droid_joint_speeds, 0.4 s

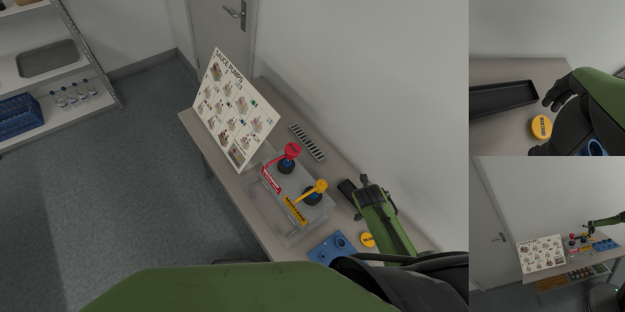R joints -13 32 88 -88 114, 284 -469 102, 2 4 -100, -34 -94 -4, 61, tips 15 9 124, 24 84 126, 6 85 125, -10 40 66. Torso joints 920. Base. Camera 117 -3 878, 50 -2 -87, -4 -100 0

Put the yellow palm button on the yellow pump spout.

[0.14, -0.06, -0.56, 0.06, 0.44, 0.37, 0.000, 0.000, 0.000, 0.000, 0.000, 0.000, 0.000, 0.000, 0.000, 0.000, 0.000, 0.000, 0.000, 0.000, 0.000, 0.000]
